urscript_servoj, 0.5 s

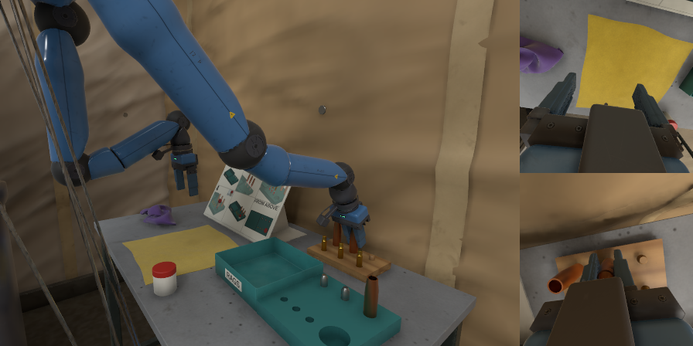R joints 1 33 46 0 -54 0, 709 -227 55, 42 -1 -91, -2 -100 0, 25. L joints 0 -8 127 0 -114 0, 382 216 171, 9 0 -100, 0 -100 0, 94. Torso joints 773. Base. Camera -5 -685 399, 60 78 -18, 79 -61 0
servoj([0.0166, 0.5827, 0.7955, -0.0034, -0.9413, 0.0047]) # right
rq_move(186) # right
servoj([0.0000, -0.1385, 2.2149, -0.0003, -1.9907, 0.0009]) # left
rq_move(0) # left
set_torso([0.773])
set_base([0.000, 0.000, 0.0000])

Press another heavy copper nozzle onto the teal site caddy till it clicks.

servoj([0.0220, 0.5204, 1.0089, -0.0027, -1.0913, 0.0030]) # right
rq_move(254) # right
servoj([0.0003, -0.1403, 2.2177, 0.0000, -1.9910, 0.0007]) # left
set_base([0.000, 0.000, 0.0001])
